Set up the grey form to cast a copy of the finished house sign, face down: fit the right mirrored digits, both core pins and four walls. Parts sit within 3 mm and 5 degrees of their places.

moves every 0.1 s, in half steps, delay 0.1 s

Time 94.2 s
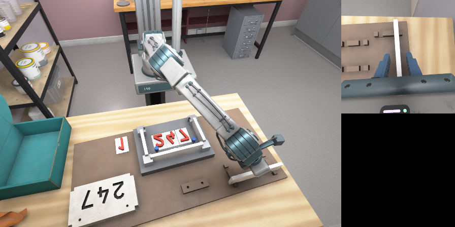C549 R580652321557582510527493404034e496589385

hold
hold
hold
R510514506e498510496
R521530510
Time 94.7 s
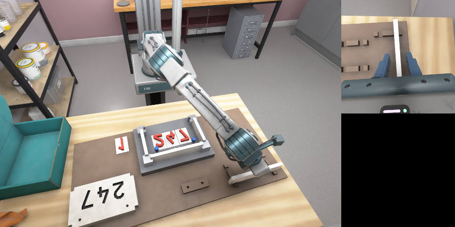C549 R580652321557582510527493404034e496588385

R529544512
R532546509
R528538508
R519528503
R509514502
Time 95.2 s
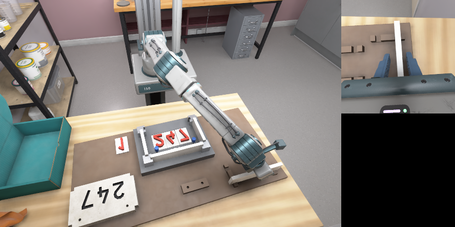C549 R587663323557582510527493404034e500595384

hold
hold
hold
hold
R500500500501500498466
hold
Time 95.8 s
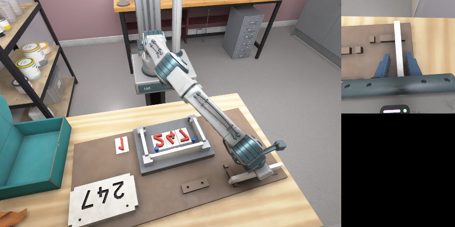C549 R588664323557582510527493404022e501595384

hold
hold
R500496500
R500478500
R500454500
R495426503
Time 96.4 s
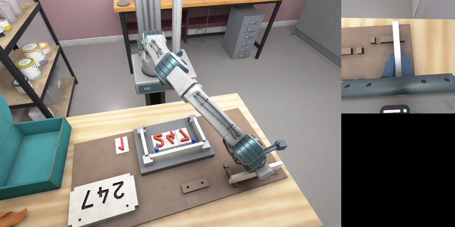C549 R588661323557581511527494404012e501595384

R485408508
R463410521502500501500
R442424537
R423446547502500501500e413416525
R412466554502500501500e407424532
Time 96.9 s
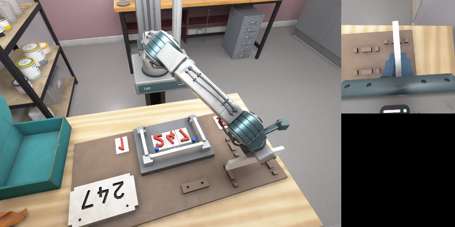C549 R579641329557582510526494404012e493579389

R408484556503500503500e411434534
R408494558e415442538
R408498558
R407500560503498503500
R407498560
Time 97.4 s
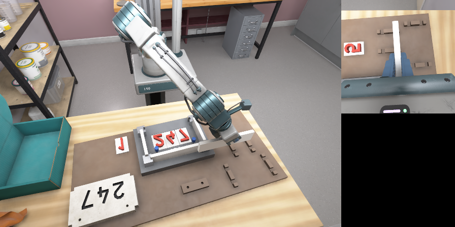C549 R553637345556582511526496404012e466559401

R408500558503500503500
R407500557e432466552
R407500557504500501500
R407500557
R408500558
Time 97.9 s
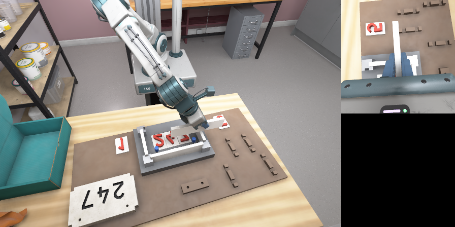C549 R529638360555583513526498403012e449549415

R408502558503498503500
R409504557e452478559
R420514550
R435524539502500501500
R462532523
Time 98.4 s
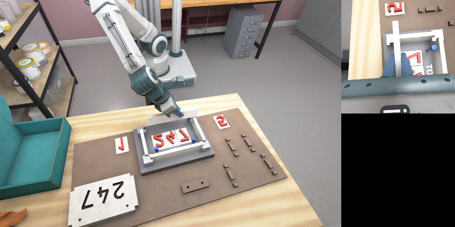C549 R508640373554583514526499403012e438544429

R484532510
R495524503
R497512500
hold
hold
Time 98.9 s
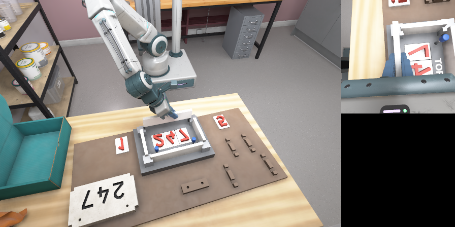C549 R506646374553583514526500403012e437546427

hold
R498502499
R498506499
R496510499
R497510500
R500510500
R503508500
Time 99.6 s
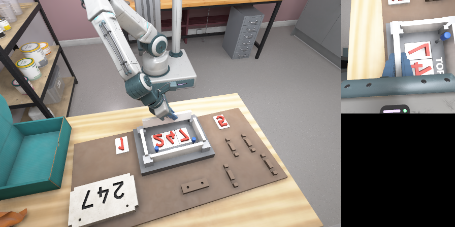C549 R505647374553583514526500403012e436547427

R503508500
R500506500501500498500
R500506500501500496500
R500508500
R500510500500500497500
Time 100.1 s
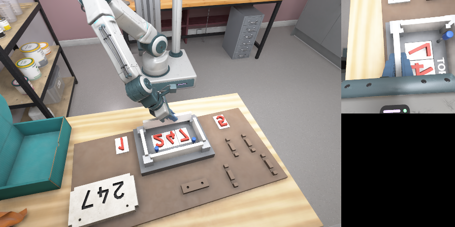C549 R505650374555582515526500404012e435549425

R500510500
R500510500
R500510500
R500512500
R500512500
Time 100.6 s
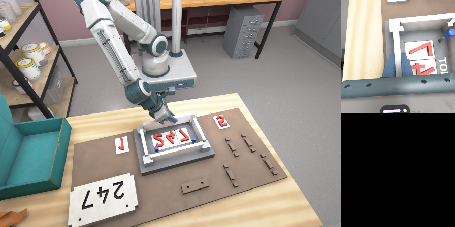C549 R505653374555582515526500404012e434551423

R500512500
R500510500e492512494
R500510500
R500510500
R500512500
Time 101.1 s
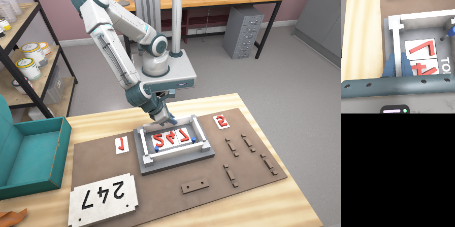C549 R505656374555582515526500404012e433553422

hold
hold
hold
R500502500500500500512
hold
hold
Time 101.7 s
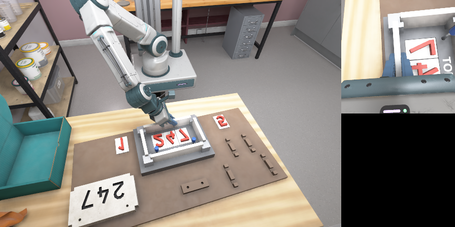C549 R505657374555582515526500404013e432553421

hold
R497488500
R494470498
R485448495
R474428494
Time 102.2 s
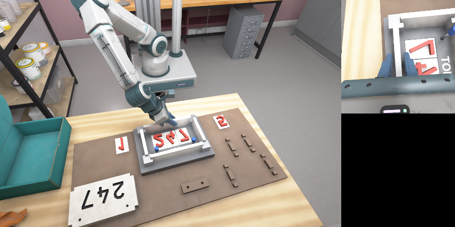C549 R504653374555582515526500404024e433550424

R464418490
R459416489e499472544
R462426489503500500536e497480537
R468440491
R481460494
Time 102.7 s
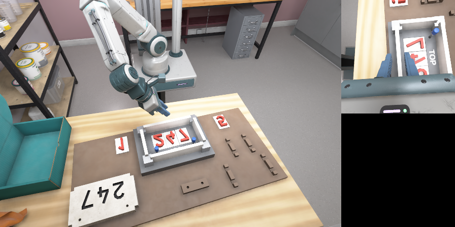C549 R496635372555582515526500403041e433544434

R491480498500498500500
hold
R500500500500500500500
hold
hold
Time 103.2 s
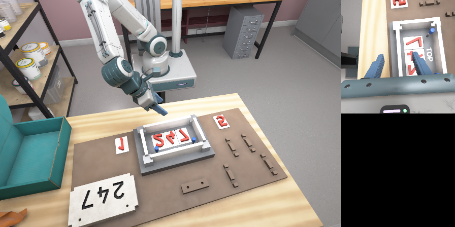C549 R493629371555582516527500404060e434542436

hold
hold
hold
hold
hold
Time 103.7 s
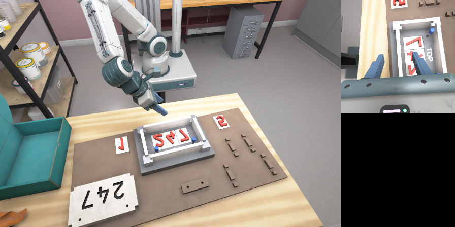C549 R493629371555582516527500404060e434542436

done
